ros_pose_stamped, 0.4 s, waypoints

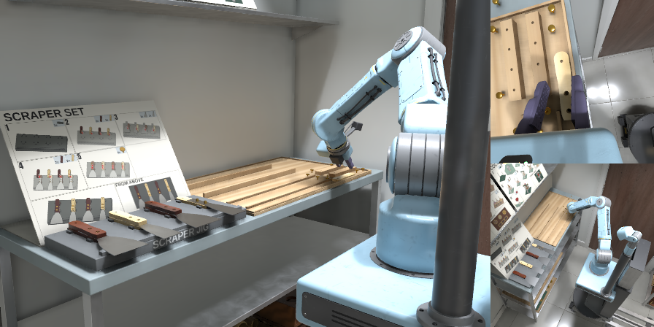R 470 -489 56, 0 -71 -71, -100 0 0, 32. Base. Camera -248 843 363, 64 -74 -20, -76 -65 0
pose: {position: {x: 0.4705, y: -0.4891, z: 0.0558}, orientation: {x: 0.653, y: -0.653, z: 0.272, w: 0.269}}
gripper: {position: 0.0316}
base: {forward: 0.0000, left: 0.0000, turn_left: 0.000}

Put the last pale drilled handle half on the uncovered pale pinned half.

pose: {position: {x: 0.4739, y: -0.4690, z: 0.0297}, orientation: {x: 0.654, y: -0.653, z: 0.272, w: 0.269}}
